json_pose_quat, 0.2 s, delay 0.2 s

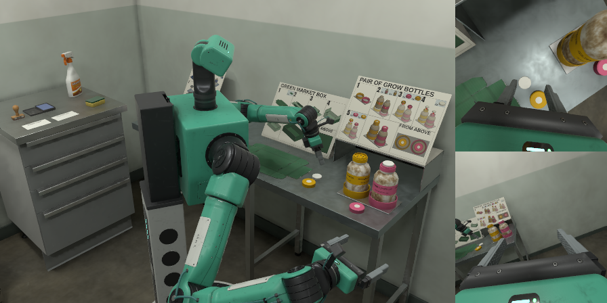R 273 -616 266, 94 32 -7, 31 -94 -12, 110. L 584 149 106, 32 -9 -94, -26 -96 0, 60. Base. Camera -286 -1327 968, 27 86 -44, 95 -31 -2
{"right": {"position": [0.273, -0.616, 0.266], "rotation": [0.152, -0.728, -0.076, -0.664], "gripper": 0.110}, "left": {"position": [0.584, 0.149, 0.106], "rotation": [0.024, 0.977, -0.131, 0.168], "gripper": 0.060}, "base": [0.000, 0.000, 0.000]}

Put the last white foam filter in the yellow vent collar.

{"right": {"rotation": [0.151, -0.728, -0.076, -0.665]}, "left": {"position": [0.579, 0.166, 0.057], "rotation": [0.024, 0.978, -0.127, 0.166]}}
